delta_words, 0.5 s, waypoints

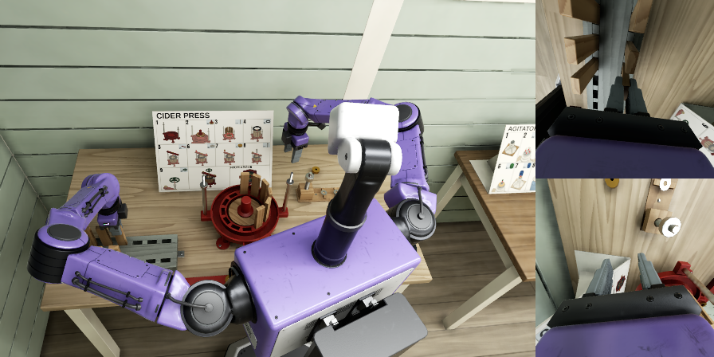R 184 1034 952, 0 100 0, 43 0 -90, 45. L -365 1076 632, 0 100 0, -11 0 99, 11. Base. Camera 1198, 7 78 63, 100 -9 0

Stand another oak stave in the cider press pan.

R right 0 L right 16 up 37 away 2 tipaway 0 close 11 B500500500
